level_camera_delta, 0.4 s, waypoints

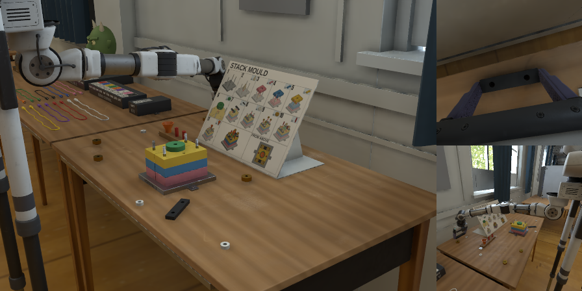R 39 549 1861, 27 95 17, 54 0 -84, 99. Base. Camera 564, -1 33 94, 100 2 0

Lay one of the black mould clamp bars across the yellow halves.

R496478497500499500490 B500500500
